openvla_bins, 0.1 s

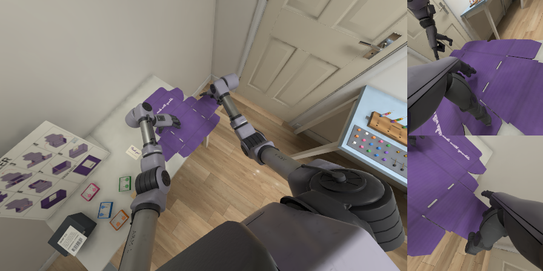R 67 -211 858, 17 43 88, -76 -51 40, 60, tips 16 17 109, 30 143 97, 5 40 64, -11 38 59, -27 36 54. L -201 -39 808, 1 32 95, -94 33 -10, 96, tips 15 14 123, 26 -104 125, 5 -106 125, -16 -106 121, -39 -101 104. Base. Camera 1583, 0 -32 -95

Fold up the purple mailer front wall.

124 147 125 134 118 127 158 128 128 128 128 128 128 128 128 128 128 128 128 128 128 128 129 130 134 127 126 126 255 128 128 128 128 128 128 128 128 128 128 128 128 128 128 128 128 128 128
